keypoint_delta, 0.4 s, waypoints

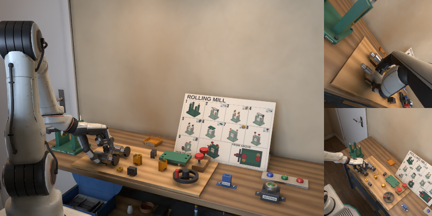R -255 565 1188, 41 91 -8, 53 -17 83, 37, tips 22 40 175, 33 96 177, 9 100 178, -14 58 84, -30 58 76. Base. Camera 609, 0 28 96, 100 0 0

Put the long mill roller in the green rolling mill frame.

R500493500507497513491502488t503538487i498482495m499477492r500502496l500501496 B500500500
